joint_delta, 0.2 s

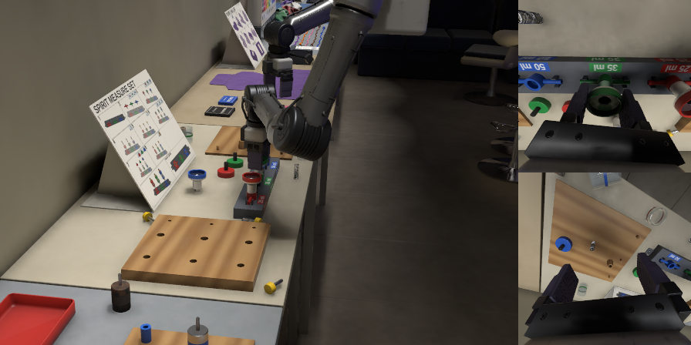R joints 0 70 -36 124 52 -74 10, 297 -379 187, 0 0 -100, -58 81 0, 94. L joints 17 14 -67 100 21 -94 58, 297 -1 83, 0 0 -100, 17 99 0, 49. Torso joints 605. Base. Camera 57 1659 701, 13 -92 -36, -99 -15 2

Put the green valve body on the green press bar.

R500502501502501500501500 L496501499489499514497490 T499 B500500500
